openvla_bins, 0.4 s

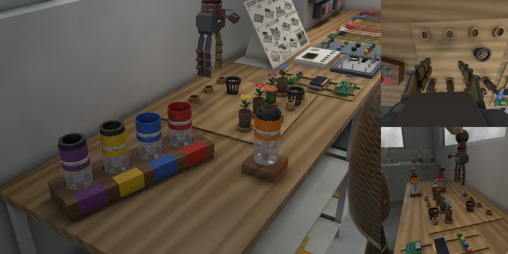R 67 -194 1331, 2 89 46, 53 -40 75, 76. Base. Camera 614, -3 -88 -47

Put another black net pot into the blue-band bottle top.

168 109 189 128 128 128 147 128 128 128
